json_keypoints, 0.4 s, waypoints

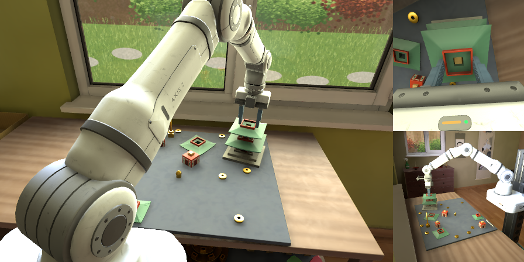R 674 -284 153, 0 1 -100, -27 -96 -1, 51. Base. Camera -159 -167 600, 86 7 -51, 10 -99 2
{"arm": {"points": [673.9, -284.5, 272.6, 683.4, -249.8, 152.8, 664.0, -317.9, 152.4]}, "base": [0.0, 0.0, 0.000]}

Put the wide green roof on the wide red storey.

{"arm": {"points": [673.3, -284.0, 273.0, 684.4, -244.8, 153.1, 662.9, -322.8, 152.9]}, "base": [-0.5, 0.0, -0.001]}
